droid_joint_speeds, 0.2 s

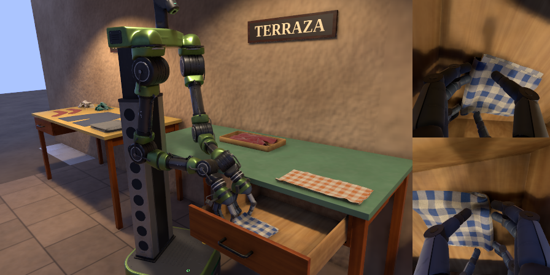R joints 10 -19 110 -14 -47 -157, 420 -297 687, 11 -1 -99, -89 44 -10, 35, tips 0 -26 146, 12 25 146, -12 25 147. L joints -53 17 70 -34 -54 -127, 469 -191 686, 10 -4 -99, 97 -21 11, 35, tips 0 27 145, 12 -25 147, -12 -25 146. Torso joints 557. Base. Camera 761 -1368 1355, -35 90 -26, 94 35 -4

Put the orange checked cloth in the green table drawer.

[0.00, -0.01, 0.07, 0.01, -0.06, -0.01, 0.72, 0.000, 0.000, 0.000, 0.000, 0.000, 0.000, 0.000, 0.000, 0.000, 0.01, -0.02, 0.09, 0.03, -0.05, -0.05, 0.72, 0.000, 0.000, 0.000, 0.000, 0.000, 0.000, 0.000, 0.000, 0.000, 0.000, 0.000, 0.000, 0.00]
